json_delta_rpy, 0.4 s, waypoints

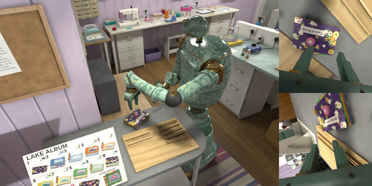R 392 104 131, 71 45 -54, -46 -29 -84, 30. L 536 174 171, -1 0 -100, 70 72 0, 50. Base. Camera 566 1094 936, -7 -81 -59, -99 13 -7

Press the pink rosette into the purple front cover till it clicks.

{"right": {"position": {"x": 0.3, "y": 0.1, "z": 0.2}, "rotation": {"roll": -0.1, "pitch": 0.0, "yaw": 0.1}}, "left": {"position": {"x": 0.8, "y": 0.5, "z": 1.4}, "rotation": {"roll": 0.1, "pitch": 0.1, "yaw": 0.0}}}
